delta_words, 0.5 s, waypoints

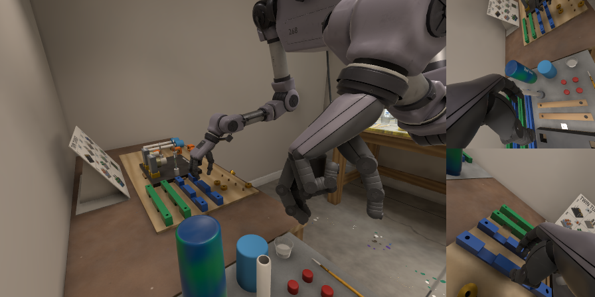R -102 377 797, 0 100 0, -85 0 -53, 35, tips 15 22 124, 23 72 126, 5 72 126, -11 40 66, -27 38 59. L 134 168 233, 16 93 -34, 86 -30 -41, 65, tips 15 -7 125, 24 -86 125, 5 -87 125, -11 -40 66, -27 -37 60. Base. Camera 466, -2 32 95, 100 5 0

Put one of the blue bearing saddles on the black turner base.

R left 1 down 14 tipaway 0 close 1t500500501i500500500r500500500l500500500 L right 0 open 1t500500500i500500500m500499500r500500499l500500500 B500500500
